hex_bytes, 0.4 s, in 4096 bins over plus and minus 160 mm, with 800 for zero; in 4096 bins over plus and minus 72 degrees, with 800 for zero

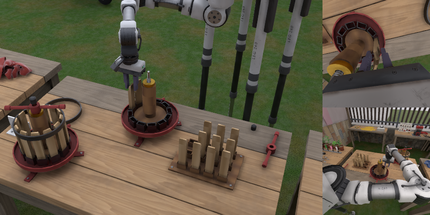R -126 826 1187, -1 100 0, -92 -1 40, 28. Base. Camera 1016, 0 62 78, 100 1 0

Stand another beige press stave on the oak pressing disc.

8807E66507FF80081CBF3800800800
